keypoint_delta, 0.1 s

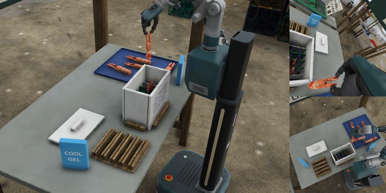R 47 663 1504, -7 99 12, -85 0 -53, 14, tips 15 27 124, 15 66 126, 7 45 66, -10 41 59, -22 41 53. Base. Camera 1063, 2 58 81, 100 -4 0

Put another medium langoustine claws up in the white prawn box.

R512501450479500491509500497t500505499i501495499m500500500r500500500l501499501
